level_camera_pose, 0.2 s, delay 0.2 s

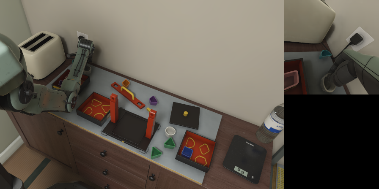R -292 955 1130, 4 100 -3, -26 3 97, 0, tips 19 45 149, 22 63 150, 8 52 88, -13 48 78. Base. Camera 1798, 5 72 69, 100 -7 0
R427739532504600497474503597000t500500500i500500500m500500500r500500500 B500500500

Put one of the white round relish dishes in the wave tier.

R426729529504600497475503597001t501513496i502488495m500500494r500500495
